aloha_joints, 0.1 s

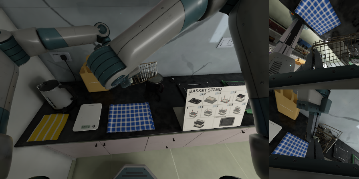R joints 124 3 -102 129 77 -92 99, 503 35 1223, 69 -9 -71, 29 -87 40, 3. L joints 102 31 -99 91 141 -81 117, 527 47 1187, -49 -44 -75, 82 -52 -23, 5. Torso joints 804. Base. Head 0 46. Camera 137 1 1530, 69 0 -72, 0 -100 0
[1.781, 0.537, -1.725, 1.588, 2.461, -1.408, 2.046, 0.04, 2.160, 0.046, -1.772, 2.251, 1.351, -1.604, 1.727, 0.02, 0.804, 0.000, 0.000, 0.000, -0.001, 0.801]

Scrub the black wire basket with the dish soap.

[1.781, 0.540, -1.720, 1.596, 2.461, -1.404, 2.038, 0.00, 2.165, 0.066, -1.766, 2.272, 1.352, -1.604, 1.728, 0.00, 0.805, 0.000, 0.000, 0.000, -0.003, 0.801]
